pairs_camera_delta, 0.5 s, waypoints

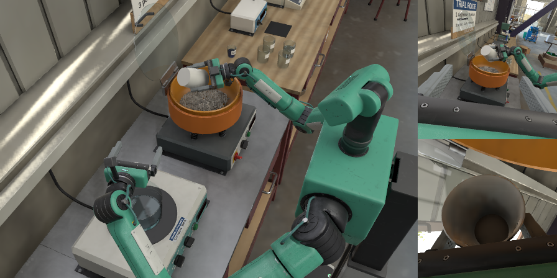R -69 -239 1623, -98 20 4, 19 96 -20, 83. L -199 28 1159, 19 -67 72, 98 13 -14, 110. Camera 1438, -1 -67 -74

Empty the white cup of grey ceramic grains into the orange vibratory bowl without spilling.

R: position x=+6 y=+36 z=-33 rotation rx=+10.9 ry=-3.4 rz=-4.2 grip=-3 | L: position x=+0 y=+0 z=+0
